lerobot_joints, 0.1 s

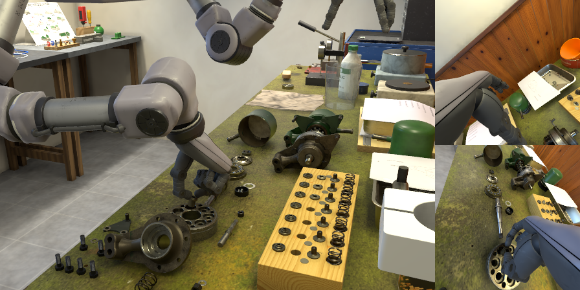R joints -9 36 109 -127 82 138, 330 -271 44, -20 -18 -96, 56 78 -26, 3, tips 14 35 108, 22 61 110, 5 45 63, -12 42 56, -28 40 51. L joints 36 -18 114 161 112 172, 549 72 321, 0 0 -100, -100 0 0, 96, tips 15 12 123, 26 -105 124, 5 -106 125, -16 -106 122, -40 -102 103. Torso joints 778. Base. Camera 620 -889 405, -34 87 -35, 93 37 0
{"right_j1.pos": -8.8, "right_j2.pos": 36.1, "right_j3.pos": 108.6, "right_j4.pos": -127.4, "right_j5.pos": 82.1, "right_j6.pos": 137.6, "right_grip.pos": 3, "right_thumb_x.pos": 14.2, "right_thumb_y.pos": 35.4, "right_thumb_z.pos": 108.4, "right_index_x.pos": 22.2, "right_index_y.pos": 61.5, "right_index_z.pos": 109.7, "right_middle_x.pos": 5.0, "right_middle_y.pos": 45.0, "right_middle_z.pos": 63.3, "right_ring_x.pos": -11.7, "right_ring_y.pos": 42.4, "right_ring_z.pos": 56.3, "right_little_x.pos": -27.8, "right_little_y.pos": 40.5, "right_little_z.pos": 51.1, "left_j1.pos": 35.8, "left_j2.pos": -17.6, "left_j3.pos": 114.5, "left_j4.pos": 161.1, "left_j5.pos": 112.2, "left_j6.pos": 172.3, "left_grip.pos": 100, "left_thumb_x.pos": 15.0, "left_thumb_y.pos": 12.0, "left_thumb_z.pos": 123.1, "left_index_x.pos": 25.9, "left_index_y.pos": -105.4, "left_index_z.pos": 124.4, "left_middle_x.pos": 5.0, "left_middle_y.pos": -106.2, "left_middle_z.pos": 125.3, "left_ring_x.pos": -16.1, "left_ring_y.pos": -106.3, "left_ring_z.pos": 121.7, "left_little_x.pos": -39.7, "left_little_y.pos": -102.0, "left_little_z.pos": 103.2, "t1.pos": 778.1, "forward.pos": 0.0, "left.pos": 0.0, "turn_left.pos": 0.0}

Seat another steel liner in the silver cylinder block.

{"right_j1.pos": -9.8, "right_j2.pos": 35.6, "right_j3.pos": 108.5, "right_j4.pos": -127.8, "right_j5.pos": 81.4, "right_j6.pos": 137.3, "right_grip.pos": 0, "right_thumb_x.pos": 18.0, "right_thumb_y.pos": 48.2, "right_thumb_z.pos": 101.9, "right_index_x.pos": 21.2, "right_index_y.pos": 49.5, "right_index_z.pos": 103.3, "right_middle_x.pos": 5.0, "right_middle_y.pos": 45.1, "right_middle_z.pos": 63.2, "right_ring_x.pos": -11.6, "right_ring_y.pos": 42.6, "right_ring_z.pos": 57.0, "right_little_x.pos": -27.6, "right_little_y.pos": 40.5, "right_little_z.pos": 51.1, "left_j1.pos": 35.7, "left_j2.pos": -17.6, "left_j3.pos": 114.5, "left_j4.pos": 161.0, "left_j5.pos": 112.1, "left_j6.pos": 172.3, "left_grip.pos": 100, "left_thumb_x.pos": 15.0, "left_thumb_y.pos": 11.9, "left_thumb_z.pos": 123.1, "left_index_x.pos": 25.9, "left_index_y.pos": -105.4, "left_index_z.pos": 124.4, "left_middle_x.pos": 5.0, "left_middle_y.pos": -106.2, "left_middle_z.pos": 125.3, "left_ring_x.pos": -16.1, "left_ring_y.pos": -106.3, "left_ring_z.pos": 121.7, "left_little_x.pos": -39.7, "left_little_y.pos": -102.0, "left_little_z.pos": 103.2, "t1.pos": 778.1, "forward.pos": 0.0, "left.pos": -0.1, "turn_left.pos": 0.0}
